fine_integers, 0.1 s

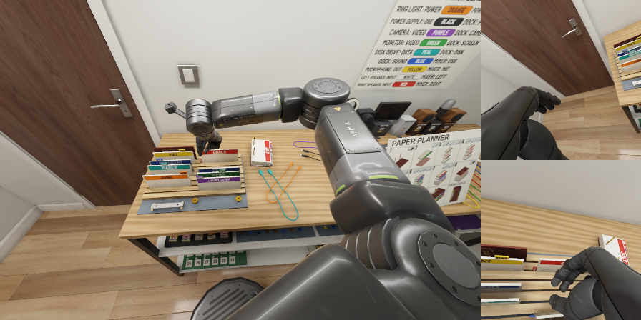R 544 -145 164, 9 30 -95, 63 -75 -18, 9, tips 15 35 124, 24 59 126, 6 59 125, -10 40 66, -21 39 60. L 272 342 476, 0 0 -100, -100 0 0, 96, tips 15 12 123, 21 -106 124, 4 -106 125, -13 -107 122, -28 -104 102. Base. Head -30 44. Camera 77 -40 582, 61 -36 -71, -50 -87 2
54370,-14511,16360,-27073,-9491,-2759,948,1499,3486,12436,2365,5937,12591,592,5932,12534,-1021,4005,6602,-2144,3914,5959,27235,34197,47618,-22197,22213,37,9600,1503,1198,12309,2111,-10565,12424,400,-10619,12530,-1256,-10691,12154,-2816,-10436,10223,0,0,0,-5189,7657

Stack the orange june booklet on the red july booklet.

54877,-8024,16536,-27616,-12884,-2396,917,1480,3471,12438,2363,5942,12591,590,5928,12532,-1021,3991,6602,-2089,3907,5903,27224,34197,47625,-22190,22211,30,9600,1503,1197,12309,2111,-10565,12424,400,-10618,12530,-1256,-10691,12154,-2816,-10435,10223,-7,-16,-2,-5198,7656
